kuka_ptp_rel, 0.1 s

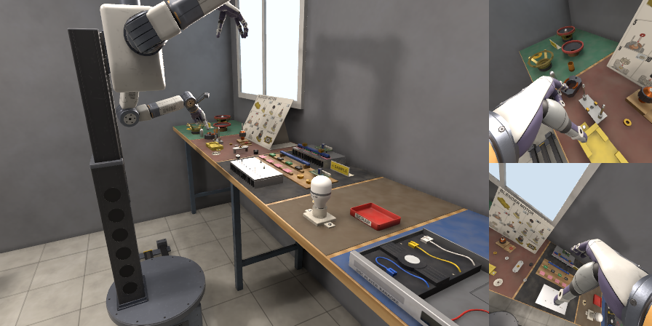R joints 117 13 -78 104 -97 102 -90, 449 47 1373, 0 0 -100, 100 0 0, 96, tips 15 -12 123, 21 106 124, 4 106 125, -13 107 122, -28 104 102. L joints -17 18 14 116 -7 -69 81, 429 440 910, 40 -12 -91, -26 -96 1, 72, tips 15 12 123, 15 -106 124, 6 -43 75, -10 -41 66, -21 -39 60. Torso joints 847. Camera -48 -1210 1237, 38 87 -31, 91 -40 -3

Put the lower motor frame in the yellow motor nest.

L: PTP_REL {A1 1.27, A2 -1.89, A3 -0.53, A4 -2.03, A5 -3.61, A6 0.45, A7 3.59}
L: GRIP(71.7)
